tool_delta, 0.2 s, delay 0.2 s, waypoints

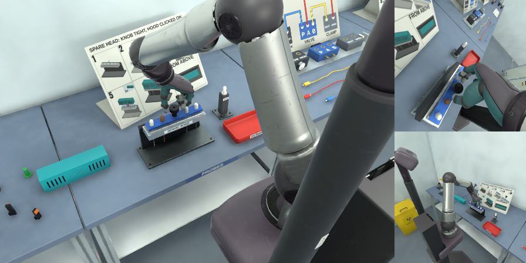R -64 621 723, -12 99 -8, 80 14 59, 38, tips 15 20 124, 24 73 126, 7 74 126, -10 40 66, -21 39 59. Base. Camera 1657, 1 71 70, 100 -1 0

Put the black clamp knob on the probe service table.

R499499502490511623499t500500500i500500500m500500500r500500499l501500499 B500500500
